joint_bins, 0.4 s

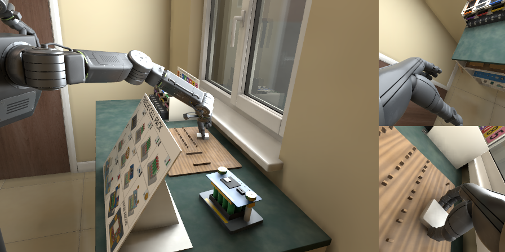R joints 88 16 126 56 -65 -57 -114, 585 -528 23, 6 -16 -98, 94 33 0, 40, tips 13 11 104, 20 63 105, 6 63 105, -8 34 54, -18 33 49. L joints -11 129 31 126 98 -57 60, 446 228 348, 0 0 -100, -100 0 0, 81, tips 13 10 103, 18 -89 104, 3 -90 105, -11 -90 102, -24 -88 86. Torso joints 703. Base. Camera -478 -746 500, 90 24 -38, 28 -96 6

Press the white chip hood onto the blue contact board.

128 128 128 128 128 128 128 76 128 131 127 128 125 127 128 125 127 128 128 126 128 128 126 128 128 128 128 128 128 128 255 128 128 128 128 128 128 128 128 128 128 128 128 128 128 128 128 128 128 128
